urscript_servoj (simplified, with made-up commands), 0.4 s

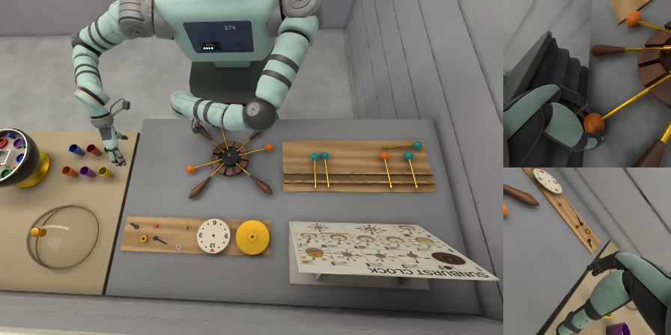R joints -9 61 12 135 72 -81 49, 380 -363 840, 0 -1 -100, 99 11 0, 81, tips 13 -10 103, 18 89 104, 3 90 105. L joints 88 -1 -95 93 140 -117 -86, 220 -49 760, 1 0 -100, 52 -85 1, 27, tips 13 -19 104, 20 -58 105, 6 -58 105. Torso joints 198. Base. Camera 731 146 1619, -35 -7 -93, -4 100 -6
right: servoj([-0.1658, 1.0636, 0.2168, 2.3515, 1.2524, -1.4198, 0.8593])
right: rq_move(0)
right: set_thumb([0.013, -0.010, 0.103])
right: set_index([0.018, 0.089, 0.104])
right: set_middle([0.003, 0.090, 0.105])
left: servoj([1.5353, -0.0239, -1.6597, 1.6164, 2.4497, -2.0428, -1.5028])
left: rq_move(170)
left: set_thumb([0.013, -0.019, 0.104])
left: set_index([0.020, -0.058, 0.105])
left: set_middle([0.006, -0.058, 0.105])
set_torso([0.198])
set_base([0.000, 0.000, 0.0000])

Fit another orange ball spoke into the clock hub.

left: rq_move(229)
left: set_thumb([0.013, -0.023, 0.104])
left: set_index([0.020, -0.055, 0.105])
left: set_middle([0.006, -0.056, 0.104])
set_base([0.000, 0.000, -0.0001])
